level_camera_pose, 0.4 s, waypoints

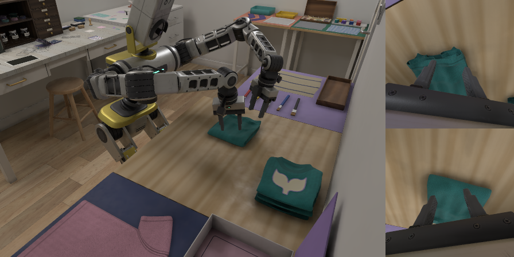R 148 583 880, 17 98 8, -98 16 16, 54. L 268 586 1003, -17 99 -2, 47 7 -88, 54. Base. Camera 660, 0 56 83, 100 -1 0
R537646470517598508402516516054 L567647501483599498547507412054 B500500500

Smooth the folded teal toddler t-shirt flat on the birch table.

R542648470512599510408508538054 L565648499482598487567502426054
